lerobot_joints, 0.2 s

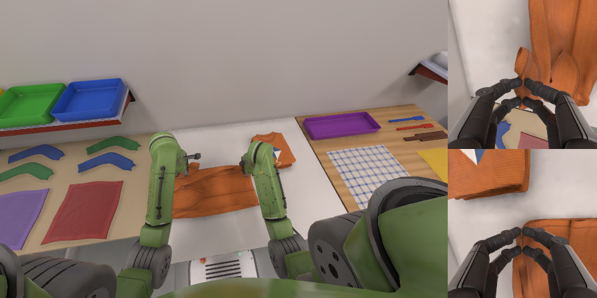R joints -4 -23 38 99 138 120 -37, 464 -175 899, 30 0 -95, -95 0 -30, 0, tips 18 -9 145, 18 7 144, -18 7 144, -18 -9 145. L joints -14 -23 55 94 49 -139 66, 468 117 982, 30 0 -95, -95 0 -30, 0, tips 18 8 145, 18 -7 145, -18 -8 145, -18 8 144. Torso joints 766. Base. Head -8 55. Camera 104 -10 1602, 57 -8 -82, -14 -99 0
{"right_j1.pos": -4.3, "right_j2.pos": -22.5, "right_j3.pos": 37.9, "right_j4.pos": 99.3, "right_j5.pos": 137.6, "right_j6.pos": 120.0, "right_j7.pos": -36.8, "right_grip.pos": 0, "right_thumb_x.pos": 18.3, "right_thumb_y.pos": -9.0, "right_thumb_z.pos": 144.9, "right_index_x.pos": 18.4, "right_index_y.pos": 7.1, "right_index_z.pos": 144.3, "right_middle_x.pos": -18.4, "right_middle_y.pos": 7.4, "right_middle_z.pos": 144.3, "right_ring_x.pos": -18.4, "right_ring_y.pos": -8.6, "right_ring_z.pos": 144.9, "left_j1.pos": -14.4, "left_j2.pos": -23.5, "left_j3.pos": 54.9, "left_j4.pos": 94.3, "left_j5.pos": 48.9, "left_j6.pos": -139.1, "left_j7.pos": 65.7, "left_grip.pos": 0, "left_thumb_x.pos": 18.3, "left_thumb_y.pos": 8.5, "left_thumb_z.pos": 144.6, "left_index_x.pos": 18.4, "left_index_y.pos": -7.5, "left_index_z.pos": 144.6, "left_middle_x.pos": -18.4, "left_middle_y.pos": -7.9, "left_middle_z.pos": 144.8, "left_ring_x.pos": -18.4, "left_ring_y.pos": 7.8, "left_ring_z.pos": 144.5, "t1.pos": 766.1, "forward.pos": 0.0, "left.pos": 0.0, "turn_left.pos": 0.0, "pan.pos": -8.1, "tilt.pos": 55.0}

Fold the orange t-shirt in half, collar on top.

{"right_j1.pos": -4.4, "right_j2.pos": -23.5, "right_j3.pos": 37.0, "right_j4.pos": 101.0, "right_j5.pos": 138.9, "right_j6.pos": 117.8, "right_j7.pos": -35.4, "right_grip.pos": 0, "right_thumb_x.pos": 18.2, "right_thumb_y.pos": 14.1, "right_thumb_z.pos": 131.7, "right_index_x.pos": 18.4, "right_index_y.pos": -25.1, "right_index_z.pos": 123.3, "right_middle_x.pos": -18.4, "right_middle_y.pos": -25.3, "right_middle_z.pos": 122.4, "right_ring_x.pos": -18.4, "right_ring_y.pos": 25.6, "right_ring_z.pos": 122.6, "left_j1.pos": -15.2, "left_j2.pos": -24.9, "left_j3.pos": 53.2, "left_j4.pos": 97.3, "left_j5.pos": 46.3, "left_j6.pos": -136.8, "left_j7.pos": 64.4, "left_grip.pos": 0, "left_thumb_x.pos": 18.2, "left_thumb_y.pos": -13.8, "left_thumb_z.pos": 131.9, "left_index_x.pos": 18.4, "left_index_y.pos": 25.7, "left_index_z.pos": 122.5, "left_middle_x.pos": -18.4, "left_middle_y.pos": 26.2, "left_middle_z.pos": 121.9, "left_ring_x.pos": -18.4, "left_ring_y.pos": -25.8, "left_ring_z.pos": 122.6, "t1.pos": 766.1, "forward.pos": 0.0, "left.pos": 0.0, "turn_left.pos": 0.0, "pan.pos": -8.1, "tilt.pos": 55.0}
